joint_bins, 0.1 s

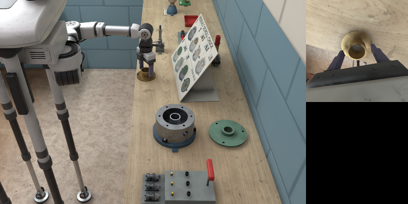R joints -105 89 88 113 90 93 138, 540 345 36, -1 0 -100, 57 -82 -1, 80. Torso joints 622. Base. Camera 610 -1055 957, -2 78 -63, 100 2 0

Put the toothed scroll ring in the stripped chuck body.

128 128 128 128 128 128 128 93 128 128 128 128
